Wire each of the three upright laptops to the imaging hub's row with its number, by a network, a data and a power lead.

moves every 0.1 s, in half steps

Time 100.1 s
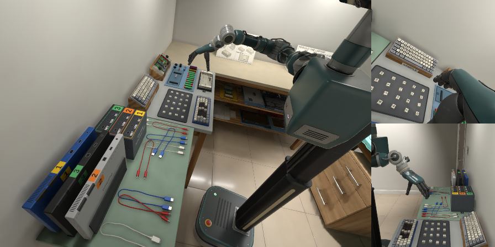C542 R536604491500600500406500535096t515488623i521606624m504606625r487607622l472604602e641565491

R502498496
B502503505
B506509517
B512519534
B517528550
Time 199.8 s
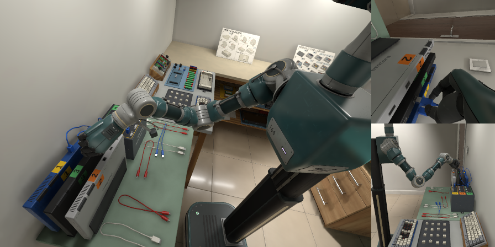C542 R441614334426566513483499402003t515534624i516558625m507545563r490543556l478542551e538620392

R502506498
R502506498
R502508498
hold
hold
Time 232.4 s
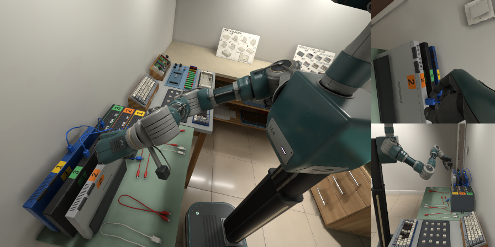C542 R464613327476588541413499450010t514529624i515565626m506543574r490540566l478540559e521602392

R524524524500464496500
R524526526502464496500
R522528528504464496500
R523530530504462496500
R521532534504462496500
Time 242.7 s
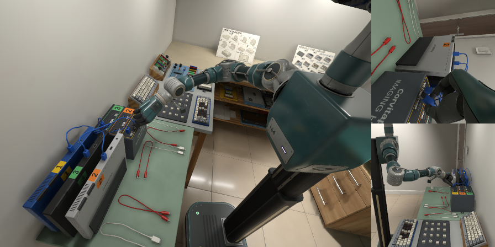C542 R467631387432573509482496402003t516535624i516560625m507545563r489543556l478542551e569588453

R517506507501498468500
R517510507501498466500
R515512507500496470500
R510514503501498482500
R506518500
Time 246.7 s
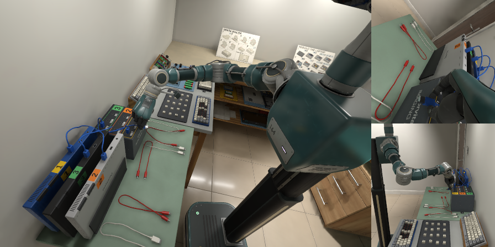C542 R473637389475597504484500401003t510535624i516560625m507545563r489543556l478542551e558590448

R502516498t502507498m500500501l500500501
Rr500500501
Rt504506499
hold
hold
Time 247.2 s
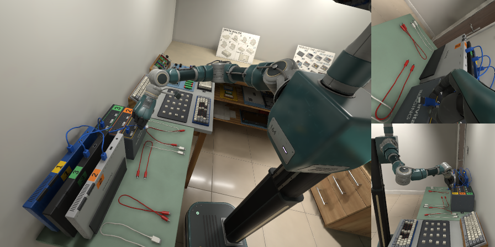C542 R473637389475597504484500401002t509535623i516560625m507545564r490543557l478542552e558590448

R504504498t504509498i501491497
R506496498500500496500r500500499
R504494498497504486500i502490497m500500499l501500499
R500492498494510476500t503510497
R498498498494512470500
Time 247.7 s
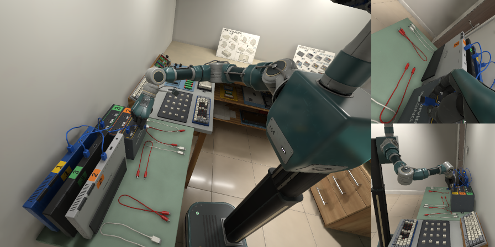C542 R473637388487599502480499402002t511535624i516560625m507545563r490542556l478542551e556590447

R496502498493512468500
R496504498491512469500
R496502500491512469500
R496502500493512468500
R496504500494510470500
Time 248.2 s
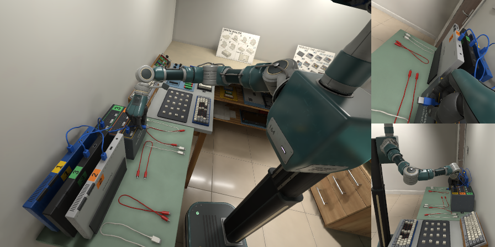C542 R473637389513599495470499405002t511535623i516560625m507545563r490542556l478542551e548592441

R498504500497506482500
hold
hold
hold
hold
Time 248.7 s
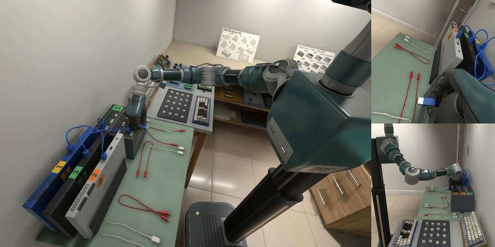C542 R473638389521598493468500405002t510536623i516560625m507545563r490542556l478542551e545592439

hold
hold
R500500498
hold
R502500498
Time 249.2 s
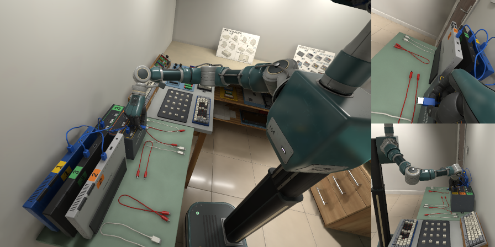C542 R472638389521598493468500405002t510536623i516560625m507545563r490542556l478542551e545592439

hold
hold
R504478506500500506500t503510497r500501499
R507460511499500512500t503511497
R503454518500502520500
R499460518500502528500
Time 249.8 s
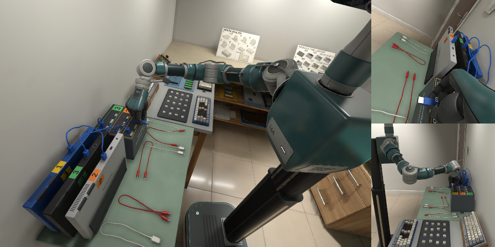C542 R472631392510599493467496406002t510536623i516560625m507545563r490543556l478542551e549590443

R493466517501500534500
R485472511501500538500
R478478502501502538500
R476482496503504538500
R473484490503504538500
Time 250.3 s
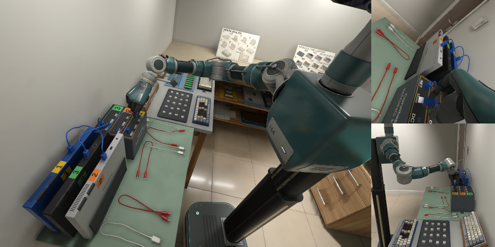C542 R466625394476597495468488406002t510536623i516560625m507545563r490543556l478542551e557588448

R471486484503504538500
R468488481503504538500
R468490477503504538500
R468492473503506538500e506512496
R466492471503506538500
